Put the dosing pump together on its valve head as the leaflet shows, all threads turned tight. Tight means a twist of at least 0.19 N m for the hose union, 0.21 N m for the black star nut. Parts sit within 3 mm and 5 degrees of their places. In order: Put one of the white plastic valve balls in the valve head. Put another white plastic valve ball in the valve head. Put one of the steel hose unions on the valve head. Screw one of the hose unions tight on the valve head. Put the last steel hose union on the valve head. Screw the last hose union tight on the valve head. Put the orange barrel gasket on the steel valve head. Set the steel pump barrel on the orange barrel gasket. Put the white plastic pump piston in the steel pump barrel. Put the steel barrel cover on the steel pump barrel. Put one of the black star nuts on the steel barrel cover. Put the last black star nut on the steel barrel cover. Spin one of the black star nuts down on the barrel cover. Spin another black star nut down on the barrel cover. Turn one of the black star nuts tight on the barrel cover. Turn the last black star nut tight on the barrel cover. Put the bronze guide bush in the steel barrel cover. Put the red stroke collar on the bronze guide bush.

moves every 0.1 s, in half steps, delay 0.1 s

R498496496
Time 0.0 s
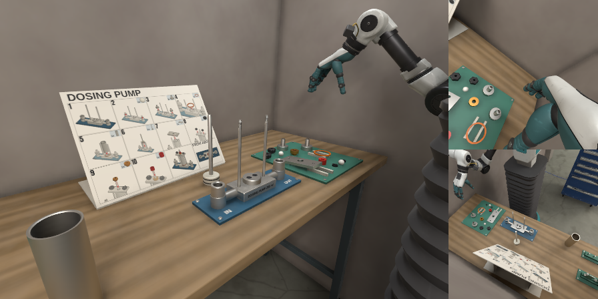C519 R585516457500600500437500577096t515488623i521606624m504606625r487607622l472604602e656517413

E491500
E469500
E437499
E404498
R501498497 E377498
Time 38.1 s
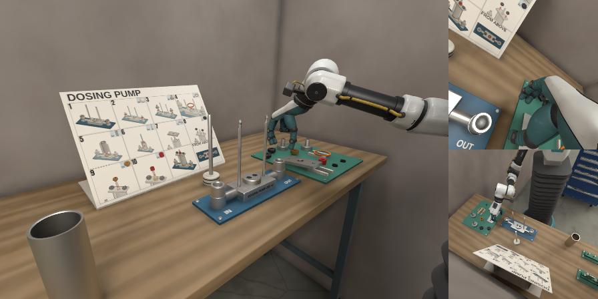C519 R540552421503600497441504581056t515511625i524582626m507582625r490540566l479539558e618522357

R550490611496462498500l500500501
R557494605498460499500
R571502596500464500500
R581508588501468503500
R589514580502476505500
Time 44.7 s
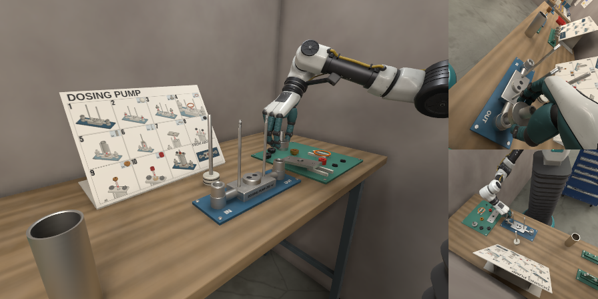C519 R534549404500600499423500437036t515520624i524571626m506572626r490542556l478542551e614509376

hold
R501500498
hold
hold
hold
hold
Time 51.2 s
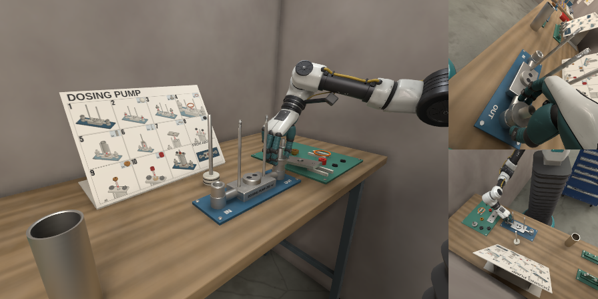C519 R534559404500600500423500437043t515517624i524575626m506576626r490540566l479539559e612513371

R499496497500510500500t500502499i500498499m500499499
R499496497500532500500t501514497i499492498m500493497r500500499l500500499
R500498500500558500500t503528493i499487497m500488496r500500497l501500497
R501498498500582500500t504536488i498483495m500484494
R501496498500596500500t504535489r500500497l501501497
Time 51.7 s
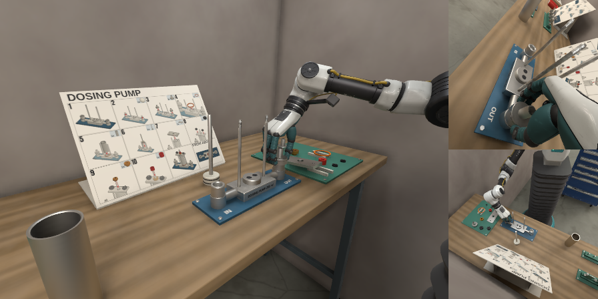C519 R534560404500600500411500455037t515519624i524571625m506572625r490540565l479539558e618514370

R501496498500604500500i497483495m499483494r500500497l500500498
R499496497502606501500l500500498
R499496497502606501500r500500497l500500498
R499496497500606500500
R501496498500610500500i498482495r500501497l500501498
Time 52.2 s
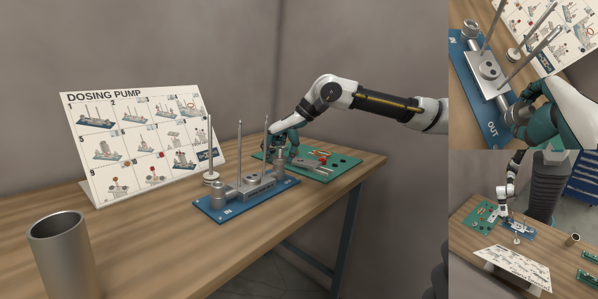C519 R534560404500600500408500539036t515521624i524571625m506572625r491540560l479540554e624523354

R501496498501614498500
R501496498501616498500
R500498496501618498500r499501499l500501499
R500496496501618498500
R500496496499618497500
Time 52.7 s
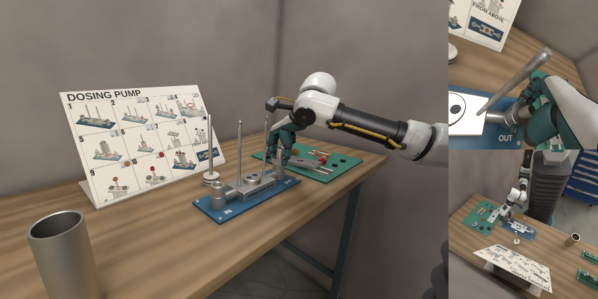C519 R534560404499600500480500598036t516521624i524571625m506572625r490541557l478541552e603530334

R500496496499598497500r500501499l500501499
R500496496501556498500
hold
hold
R502496496498500499500
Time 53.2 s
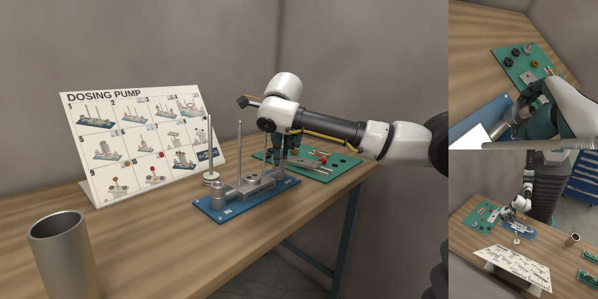C519 R534560405500600501543499590036t515521624i524571625m506572625r490542556l478542551e587527333

hold
hold
R500496496500496500500t503527492i498486496m500486495
R500496496500490500500t501511498i499494499m500495499
R500496496500472500500t500499500i500501500m500501500
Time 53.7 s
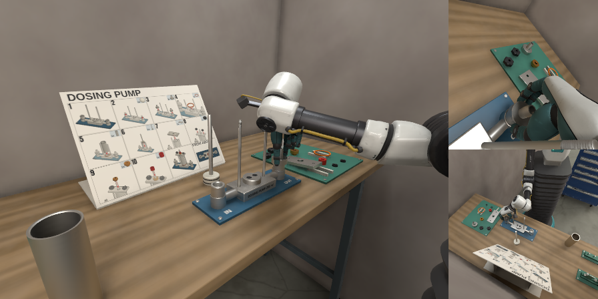C519 R534560405500600501543500590036t516521624i524571625m506572625r490542556l478542551e587526333

R500496496498450499500t499497500i500503500m500503500
R502496496498422499500t499495500i500504500m500504500
R501498498500398500500
R501498498502384501500t500497500m500502500
R501496498502380501500m500500499r500499502l500499501
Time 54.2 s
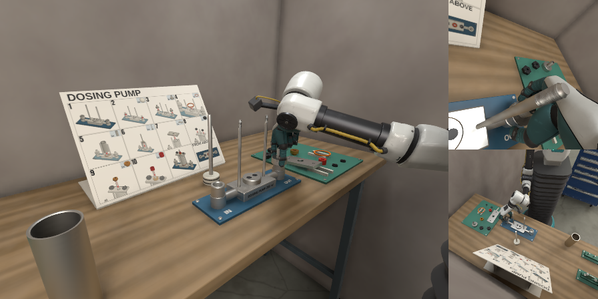C519 R534560404500600500493500600046t515516624i524576626m506577625r490542556l478542551e599530333

R501496498500382500500t500501500m500499500r500500504l500499502
R501496498500384500500r500499503l501498505
R499496497500388500500r500499506l500499503
R499496497497390501500l501498505
R499498497497394501500r500499504
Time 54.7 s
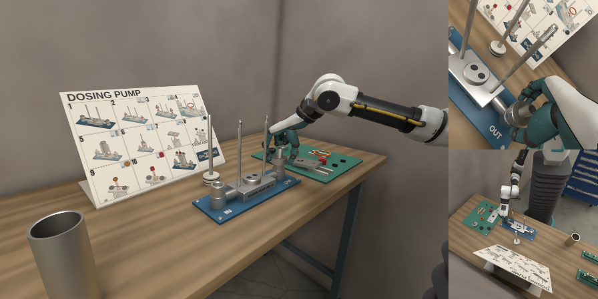C519 R535560404501600501412500547045t515516624i524576626m506576625r490541561l478540555e622524351

R500496500497394501500r500500502
R498496499498394499500r500500502l500500502
R498496499498394499500
R498496499497404501500
R498494499497440501500
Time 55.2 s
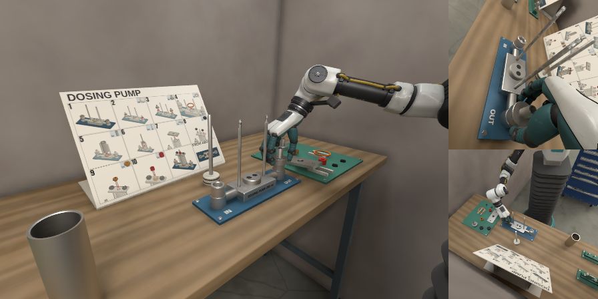C519 R535560404501600501409501459045t515516624i524576626m506576625r490540566l479539559e619514369

hold
hold
hold
hold
hold
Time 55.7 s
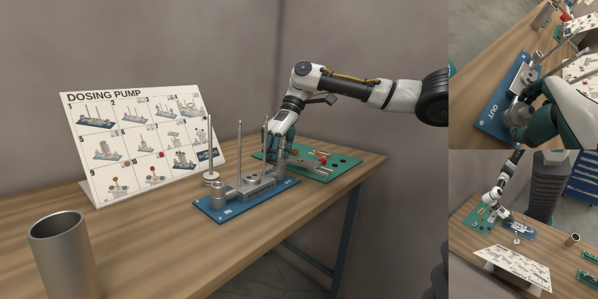C519 R534560404500600500423500436045t515516624i524576626m506576625r490540566l478539559e611513371

hold
R501498498
hold
R501498498
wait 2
Rt500508500i500494500m500495500
R499498497502502501500t500511500
R499498497502504501500t500505500i500494500m500495500
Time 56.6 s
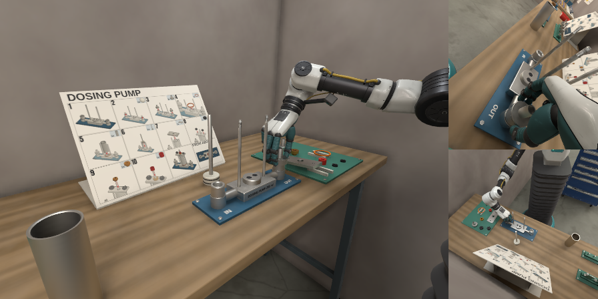C519 R534560404500600500423500437040t515519625i524574626m506574626r490540566l478539559e611513371

R501496498500510500500t500506499i499497499m500497499
R501498498500532500500t501519496i498491498m500491497r500500498l501500498
R501498498500558500500t503531490i498485496m500485494r500500497
R501498498500582500500t504535488i498483495m500484494l501500497
R499498497500598500500t504535488i498482495m500482494r500500497
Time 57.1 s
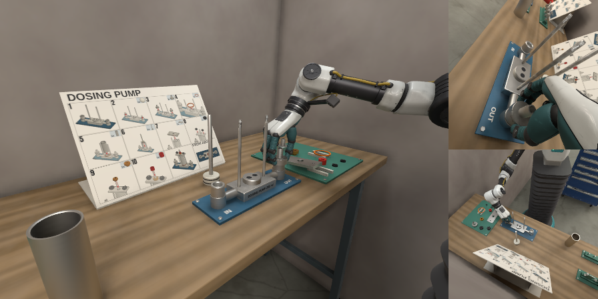C519 R534560404500600500411500454037t515520624i524572625m506573625r490540564l479539558e618514370

R500496496502606501500t504534489r500500497l501500497
R499496497502606501500m499482494r500500497
R499498497500606500500r500500497l500500498
R499498497500606500500t505533489r500500497l500500498
R499498497500608500500
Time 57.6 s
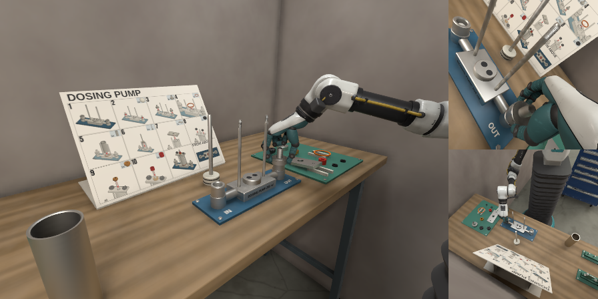C519 R535560404500600500412500547036t515521624i525572625m506573625r490540560l479539554e624523354

R499498497501612498500t505532489m500483494r500501498l500501498
R499498497501618498500
R499498497501620498500
R499498497501618498500t503531490i497483496r499501499l500501499
R499496497501618498500
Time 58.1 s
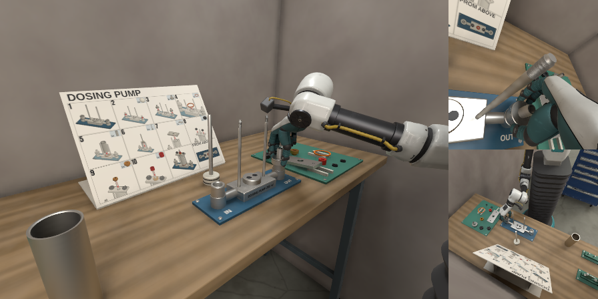C519 R535560404499600500490500599036t516521624i525572625m506572625r491541557l479540552e603530334

R499496497501598498500
R499496497501556498500m500484495r500502499l500501500
hold
hold
hold
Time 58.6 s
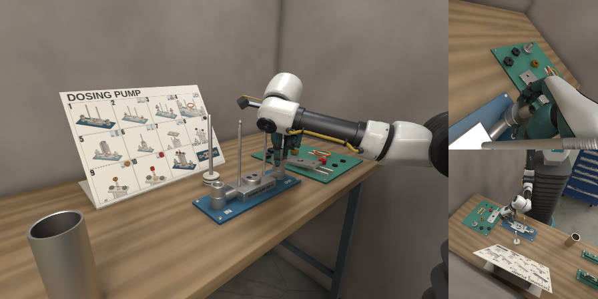C519 R534560404500600501543499590036t515521624i525572626m506573626r490543556l478542551e587527333

Rt504530490
R499496497500502500500t504530491i497484496
hold
R500496496
hold
hold
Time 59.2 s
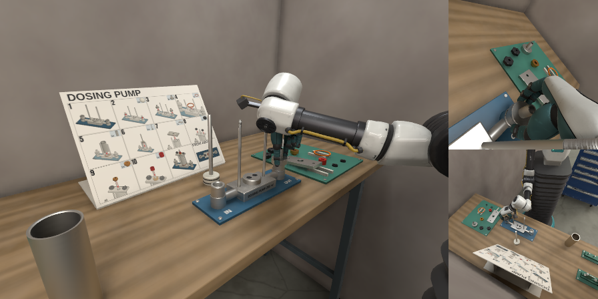C519 R534560404500600501543499590036t515521624i524572626m506573626r490543556l478542551e586526333

R500496496500496500500t503524494i498486497m500487496
R500496496500490500500t501509498i499495499m500495498
R502496496500472500500t500499500i500501500m500501500
R501496498500450500500t499497500i500503500m500503500
R501496498500422500500t499495500i500504500m500504500
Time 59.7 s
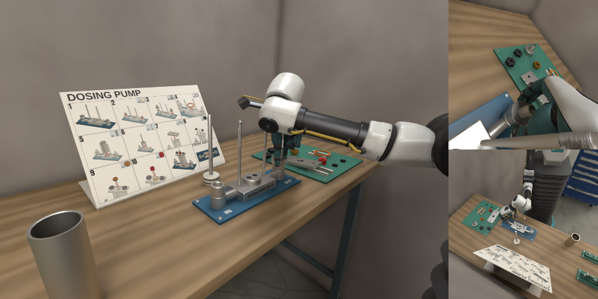C519 R534560404500600501536499593039t516520624i524574626m506574626r490543556l478542551e588527332

R501496498500398500500t499495500i500504500m500504500r500500503l500500502
R501496498500384500500t499498500i500502500m500501500r500499504l501498505
R501496498500380500500r500496505l500499503
R501496498500382500500t500501500i500499500m501499500r500498505l501498505
R499498497500384500500t500501500r500500504
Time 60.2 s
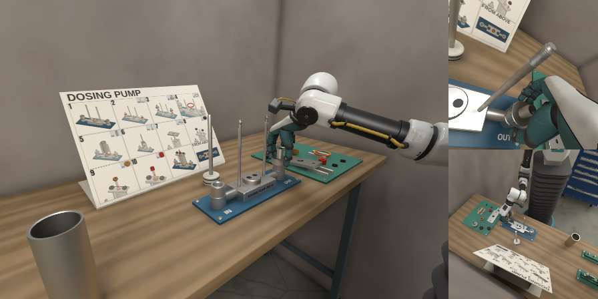C519 R534560404501600500454500589047t515515624i524578626m506578626r490541560l478540555e609530337

R499496497499386502500r500501503l501499504
R499496497497390501500r500500502l500500502
R499496497497392501500r500500502
R498496499497394501500r500499501
R500496500499394502500
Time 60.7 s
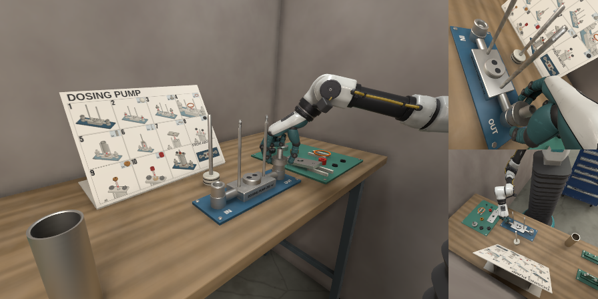C519 R535560404501600501401501513046t515516624i524577626m507577626r490541565l479539559e625519360

R500496500500392500500
R499496497498404499500
R497494497497440501500
hold
hold
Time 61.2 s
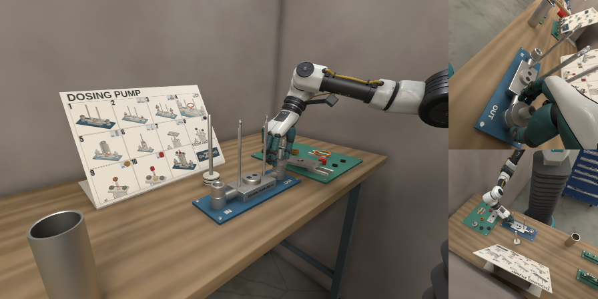C519 R534560404500600501422500438046t515516624i524577626m507577626r490540566l479539559e612513371

hold
hold
Rt500503500i500496500m500497500
R501498498500502500500t500511500i500494500m500494500
R501498498500504500500t500510500i500494500
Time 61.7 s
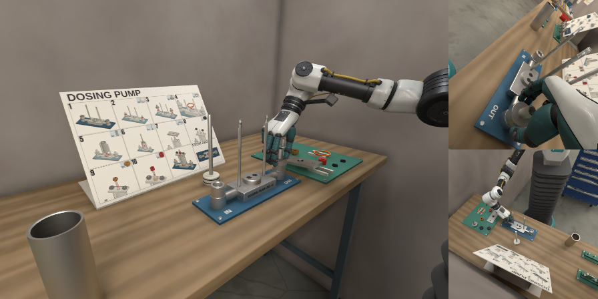C519 R534560404500600500423500437045t515517624i524576626m507577626r490540566l479539559e612513371

R499496497500510500500t500499500i500493500
R499496497500532500500t501511497i499493498m499493497r500500499l500500499
R499498497501558498500t503525493i498488496m499487495r500500497l500500497
R501498498501582498500t504537488i498484495m499484494l501500497
R501496498502596501500r500500497
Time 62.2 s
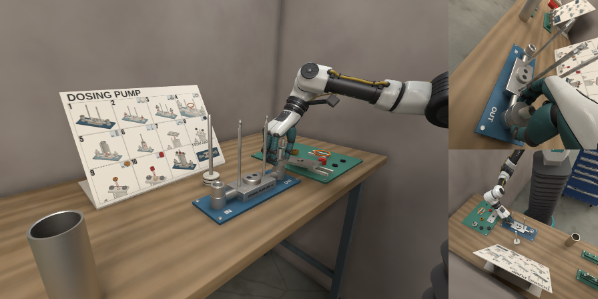C519 R534560404500600500411500454037t515519624i524571625m506572625r490540564l478539558e618514370

R501496498501604503500i498483496m500484495r500500497l501501498
R499496497499606502500m500483494l501501498
R499496497500606500500i497482495r500500497l500500498
R499496497501606498500t505533489r500500497l500500498
R499496497501610498500t505532489i497483495m500483494l500500498
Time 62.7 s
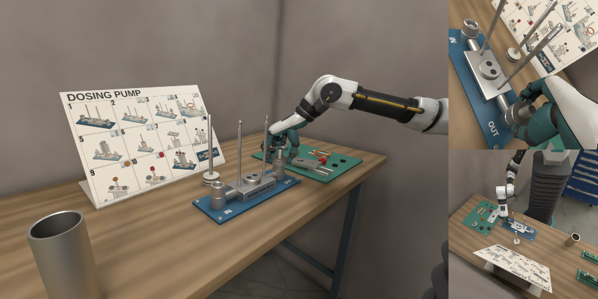C519 R534560404500600500408500539036t514521624i525571626m506573625r490540560l479540554e624523354

R499496497501614498500t504531490m500484494r500501498l500501498
R499496497501616498500
R500496496501616498500
R500496496501618498500t504530491i496484496m499484495r499501499l500501499
R500496496501620498500
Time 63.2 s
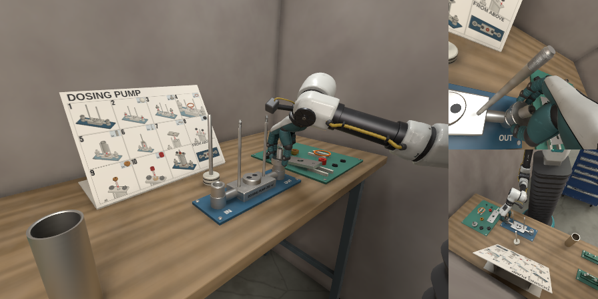C519 R534560404499600500479500598036t515521624i525571625m507573625r491541557l479541552e603530334

R500496496501600498500r499501499
R502496496499556497500r500502499
R502496496498518499500
hold
hold
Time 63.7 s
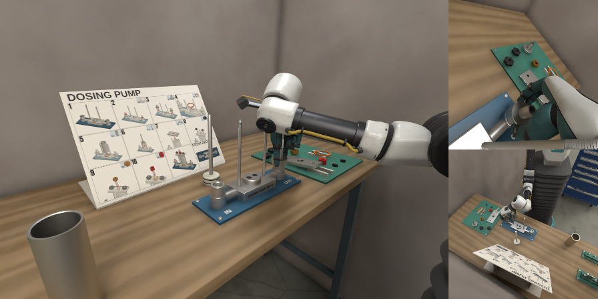C519 R534560404500600501543500590036t516521624i524572626m506573625r490543556l478542551e587526333

R500496496500496500500t502525493i498486496m500488496
R500496496500490500500t500510498i499495499m500495499
R500496496500472500500t500499500i500501500m500501500
R502496496500450500500t499497500i500503500m500503500
R502496496498422499500t499495500i500504500m500504500
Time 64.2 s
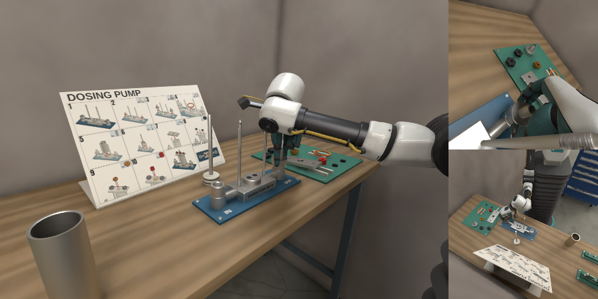C519 R534560404500600501536499593038t517520624i523573626m506574626r490543556l478542551e589527332

R502496496500398500500t499495500i500504500m500505500r500499502l500500502
R501498498500384500500t499498500m500501500r500498506l500499503
R501498498500380500500i500500499r500499504l501497504
R500496500500382500500t499501500i500499500r500499503l501498505
R499496497499384502500i500499500r500498504l500500503
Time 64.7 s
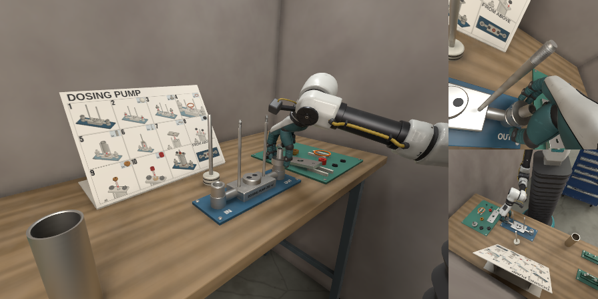C519 R535560404501600500454500589047t515515624i524578626m506578626r490541560l478540554e609530337

R499496497499386502500t500501500l500500503
R499496497499388502500m501500500r500499503
R499496497499392502500l501499502
R498496499498396499500r500501501
R498496499498396499500r500501501
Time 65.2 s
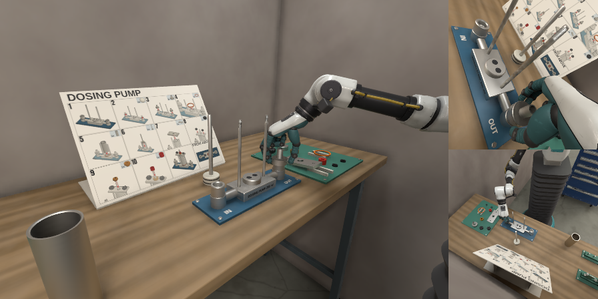C519 R535560404500600501401500512046t515516624i524577626m506577626r490539565l479539559e626519360

R498496499498394499500r500501501
R498496499497404501500
R498494499497440501500
hold
R502496496500496500500
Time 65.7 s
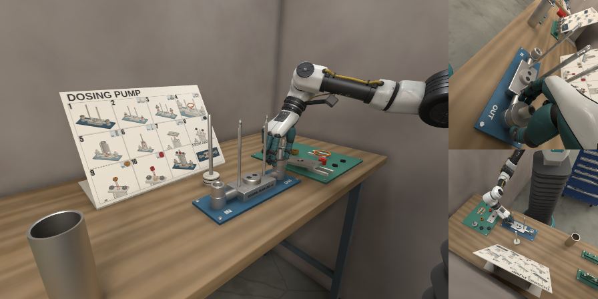C519 R534560404500600501422500438046t515516624i524577626m507577626r490540566l479539559e612513371

hold
Rt500502500i500497500m500497500
Rt500510500i500495500m500494500
R501498498500502500500t500510500i500494500
R501498498500504500500t500499500i500494500m500494500
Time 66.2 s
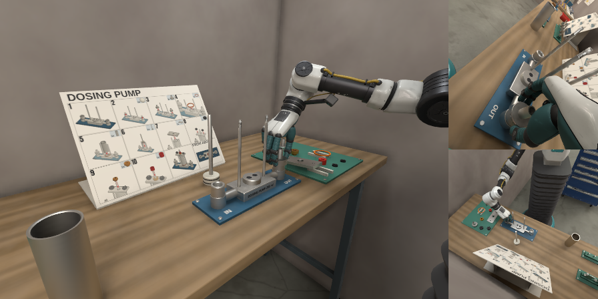C519 R534560404500600500423500436041t515518625i524574626m507574626r490540566l479539559e612513371

R499498497500506500500t500503499i500498499m500497499
R499498497500524500500t501517496i499492498m499491497r500500498l500501499
R501498498500550500500t503531492i498488497m499486495r500500497l500500497
R501498498500576500500t504537488i498485496m499484494
R501496498500594500500r500500497l501500497
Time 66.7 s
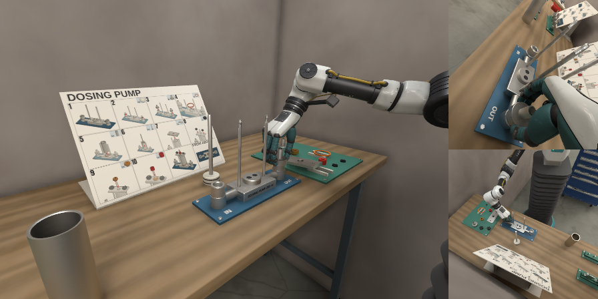C519 R534560404500600500413500451037t515519624i524571625m506572626r490540564l479539558e617514370

R501496498500602500500i498483495m499482493r500500497
R499496497500606500500l501501498
R499496497500608500500r500500497l500500498
R499496497502606501500
R501496498503608499500t503534489r500501497l500500498
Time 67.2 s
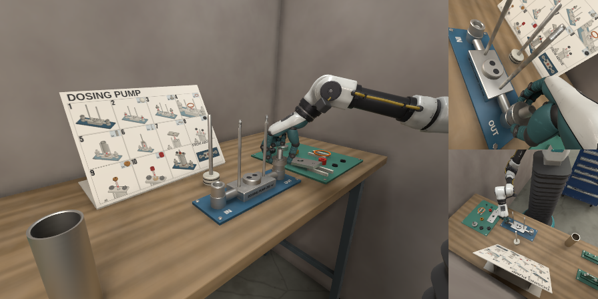C519 R534560404500600499406500534036t515521624i523571625m506573625r490540560l479540554e625522355

R501496498501612498500
R501498498501616498500
R501498498501618498500t503533489i498483496r499501498l500501499
R502496496499616497500
R502496496499618497500
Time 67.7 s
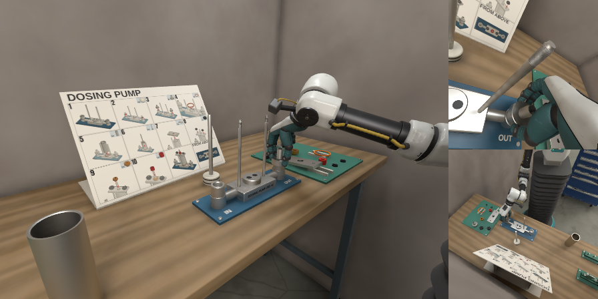C519 R534560404499600500474500597036t515521624i524572625m506573625r490541557l479540552e605530334

R502496496501608498500t502532490m500482494r500502499l500501499
R502496496501568498500
hold
hold
R502496495500500500500t501529491i498485496m500484494
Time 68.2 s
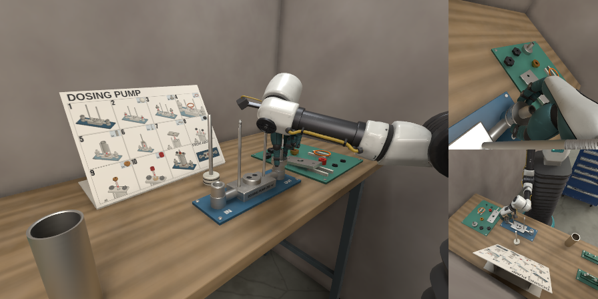C519 R534560405500600500543500590036t515521624i524572625m506573626r490543556l478541551e587527333

R502496496500498500500t500514497i499493499m500492498
R502496496500490500500t500499500i499500500m499500500
R502496496500472500500t500498500i500502500m500502500
R500496496500450500500t500496500i500504500m500504500
R502498496498420499500t499495500i500504500m500505500r500498502l500499502
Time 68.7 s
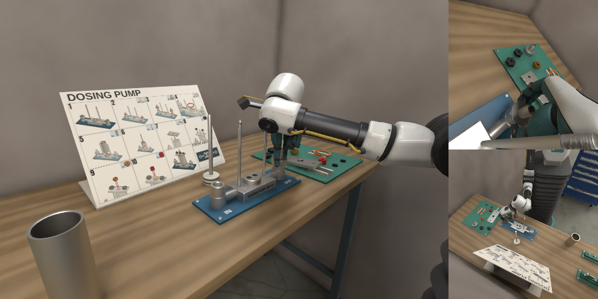C519 R534560404500600501536499593040t516519624i523574626m506574626r490543556l478542551e589527332

R501498498500396500500t499497500i500504500r500499504l500499503
R501496498500382500500t499499500i500501500m500500499r500498507l501497504
R501496498500380500500t499501500l501499505
R499496497500382500500r500500504
R499496497499384502500t500501500r500500502l500500503
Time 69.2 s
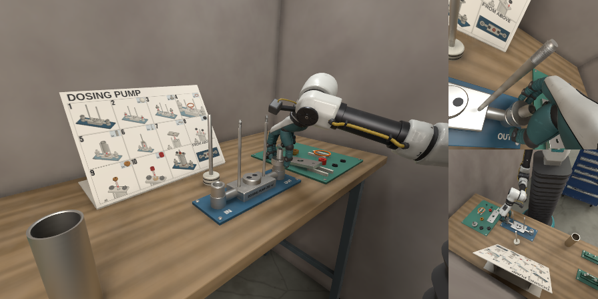C519 R535560404501600500463500593048t515515624i523578626m506578625r490541561l478539555e609530337

R497494497499388502500i500499500r500500502
R499496497499388502500t500501500l500500502
R498496499499392502500r500500502
R498496499497394501500r500499501
R498494499497396501500
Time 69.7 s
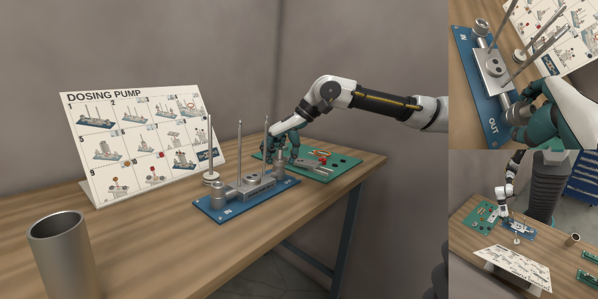C519 R535561404501600501401501512046t515516624i523577626m506577625r490541565l478539559e625519360

R498494499497394501500
R498494499499404502500
R497494497499440502500
hold
R502496496498496499500
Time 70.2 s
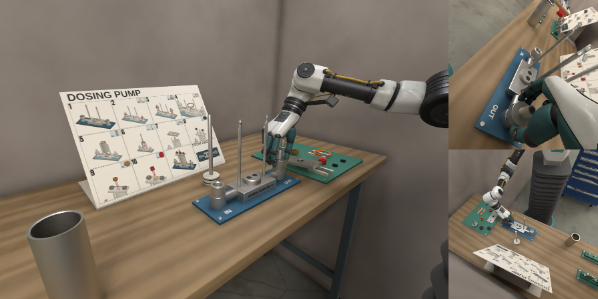C519 R534560404500600501420500440045t515517624i523577626m506577625r490540566l478539559e613513371

hold
Rt500502500i500497500m500498501
Rt500510500i500494500m500490501
R498496499500502500500t500505500i500494500m500490500
R499496497500504500500t500499500i500494500m500494500
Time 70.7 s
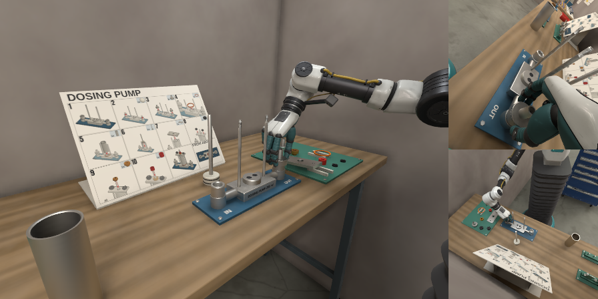C519 R535560404500600500423500436041t515518625i523574626m506574626r490540566l478539559e612513371

R499498497500506500500t501510498i500495499m500495498
R501498498501524498500t502525494i499490497m500490496r500500498l501500498
R502498501501550498500t503537488i498486495m500484493r500500497
R501498498502576501500t503537488i498485496r500500497l501500497
R501496498502594501500t503531491i498487497m499485495r500500497
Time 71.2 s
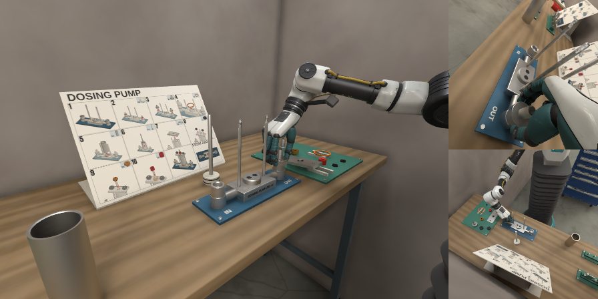C519 R534560404501600500413500451036t515520624i524571625m507572626r490540564l479539558e616514370

R501496498502602501500t502526493i498488497m499486495r500500497l501500498
R499496497500606500500r500500497l500500498
R499496497500606500500t503530491i498485496m499483494r500500497l500500498
R499496497500608500500t504533489i498483495m499482493l500500498
R501496498502608501500r500501497l500501498
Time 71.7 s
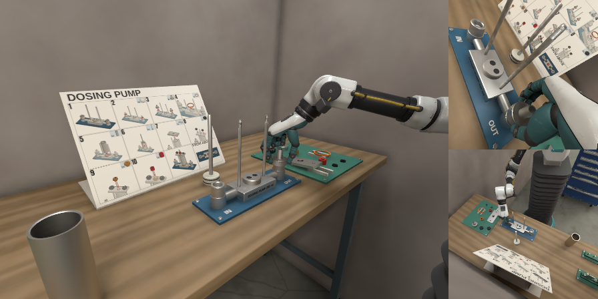C519 R534560404500600500406500533036t515521624i524571625m506573626r490540560l479539554e624522355

R501496498501612498500l500501498
R501496498501616498500
R501496498501618498500
R502496496501618498500t502532490r499501499l500501499
R502496496499618497500
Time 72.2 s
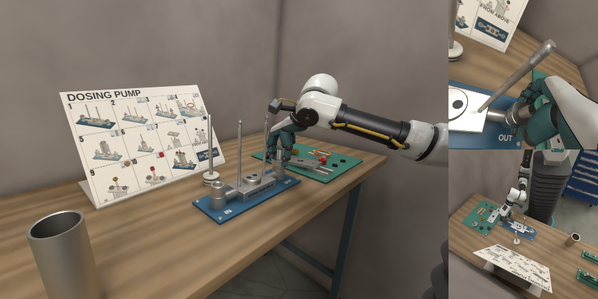C519 R534561404499600500474500597036t516521624i524571625m506572626r490541557l479540552e605530334

R502496496499608497500t501529491i498485496m500484494r500502499
R502496496501568498500t501532490i498484496m500483494
Rt501528492i498486497m500485495r500502499
Rt500523494i499489497m500487496
Rt501524494i498488497
